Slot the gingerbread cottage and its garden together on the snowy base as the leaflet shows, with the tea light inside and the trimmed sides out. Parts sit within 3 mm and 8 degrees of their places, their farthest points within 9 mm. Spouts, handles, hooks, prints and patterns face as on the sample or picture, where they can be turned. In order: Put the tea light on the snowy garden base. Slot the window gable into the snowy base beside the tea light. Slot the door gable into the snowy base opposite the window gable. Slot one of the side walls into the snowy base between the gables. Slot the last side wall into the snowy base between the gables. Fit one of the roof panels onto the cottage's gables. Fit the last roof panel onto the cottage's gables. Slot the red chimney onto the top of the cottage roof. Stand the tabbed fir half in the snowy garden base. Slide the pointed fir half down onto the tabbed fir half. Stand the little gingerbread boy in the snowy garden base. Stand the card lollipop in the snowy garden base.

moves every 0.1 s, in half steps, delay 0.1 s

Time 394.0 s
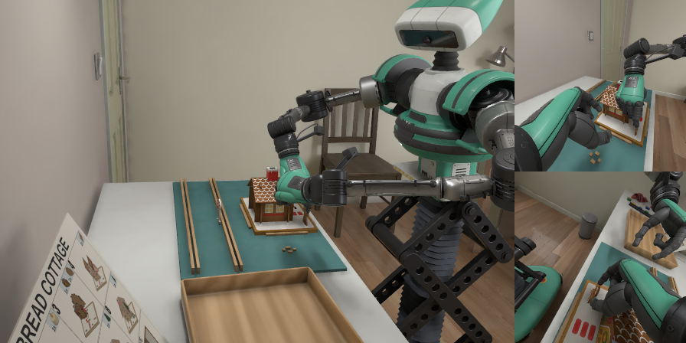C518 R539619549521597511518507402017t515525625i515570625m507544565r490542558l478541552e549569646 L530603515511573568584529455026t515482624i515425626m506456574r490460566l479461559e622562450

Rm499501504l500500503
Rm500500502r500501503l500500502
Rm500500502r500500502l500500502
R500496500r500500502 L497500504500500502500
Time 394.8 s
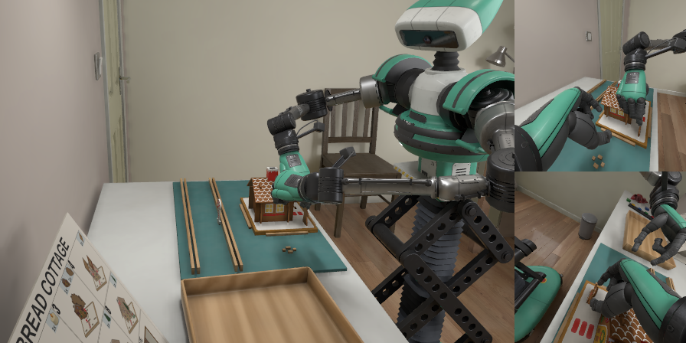C518 R538616549521597511518507402015t515526624i515568625m506544574r490541565l478540559e549568646 L527603516510576564582530452026t515482624i515425626m506456574r490460566l479461559e621562450

R481428537495514495500i500497499 L448510537475512522500e441496519
R474426560491520494500t501507498i501492498m500500498r500500499l501500499 L443508540471512523500e436496524
R468432579487528491500t500499500i500498500m499500500r500500501l501499500 L443510544471514523500e435500530
R463442593486532489500t501505499i501494499m500500499r500500499l500500499 L441508543469514522500
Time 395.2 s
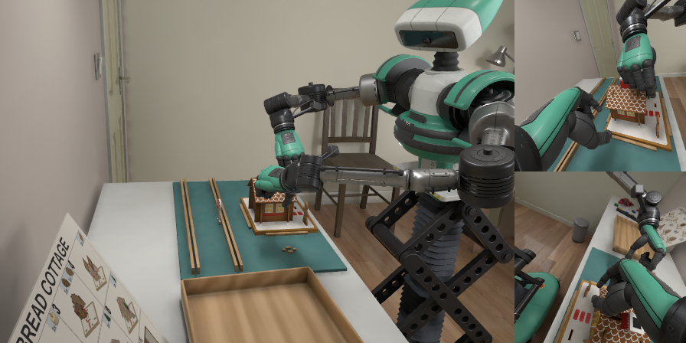C518 R534602558525597504507502400005t515533623i516561624m506544573r490541565l479540559e550564654 L516606523503587550573532440026t515482624i515425626m506456574r490460566l479461559e610562454

R462454599487534485500t501510497i502489496m500500497r500500497l500500497 L443510544469516521500
R462468603487534483500t500499500i499500500m500500501r500500501l500500501 L443510542468516520500
R460478602487534483500t499494502i498507502r500500502e558484577 L443512542468516518500
R458494602487534483500l500500502e560482569 L441512541468516518500
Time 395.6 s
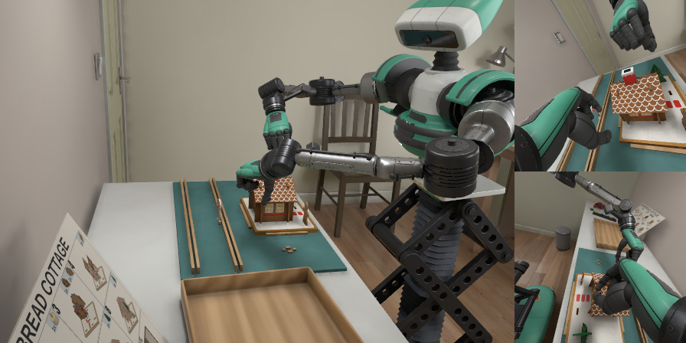C518 R527593577533594487483492402000t516536622i516557623m506543572r490540565l479539558e560561672 L504608530495595530561526425026t515482624i515425626m506456574r490460566l479461559e596561462

R458506602487534481500 L441512543468516516500
R460522602488534479500 L441510543468518516500
R460534602490532478500i500501500 L443512544467518514500
R463542595492530480500 L445510540469516512500
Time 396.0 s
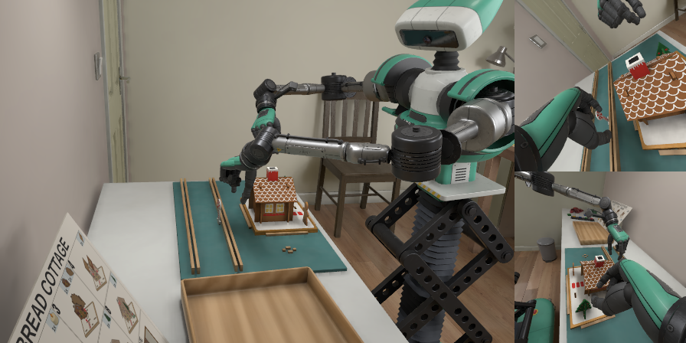C518 R520594594539588472462488408008t515530624i515563625m506544574r490541566l478539560e572558685 L493611537489599512551516415026t515482624i515425626m506456574r490460566l479461559e583559474

R467544583491526482500 L452510535471514511500
R477538563493520484500 L462508525478510508500
R484528542496512489500 L474504517484508507500
R491514523499506496500 L486502509491504504500
